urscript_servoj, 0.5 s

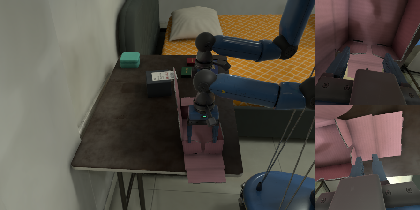R joints 0 2 104 0 -104 9, 449 -215 97, 3 0 -100, -17 -99 -1, 22. L joints -23 19 79 -1 -97 -77, 514 32 80, 2 1 -100, -98 18 -1, 75. Torso joints 716. Camera 763 884 828, -10 -82 -57, -99 15 -4
servoj([0.0029, 0.0339, 1.8111, 0.0038, -1.8195, 0.1652]) # right
rq_move(195) # right
servoj([-0.4074, 0.3261, 1.3728, -0.0156, -1.6899, -1.3511]) # left
rq_move(51) # left
set_torso([0.716])

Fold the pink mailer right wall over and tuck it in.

servoj([0.3035, 0.0563, 1.6940, 0.0075, -1.7007, -0.1360]) # right
rq_move(255) # right
servoj([-0.4055, 0.3238, 1.3321, -0.0096, -1.6616, -1.3506]) # left
rq_move(48) # left
set_torso([0.715])
